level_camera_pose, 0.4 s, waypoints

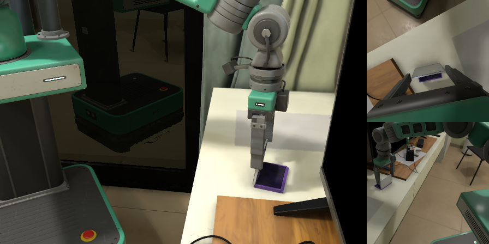R 165 429 685, 3 100 -1, 36 0 93, 104. Camera 500, -1 47 88, 100 1 0
R541607421503600499536500593104

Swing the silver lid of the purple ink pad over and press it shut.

R540603422514599495536500593104
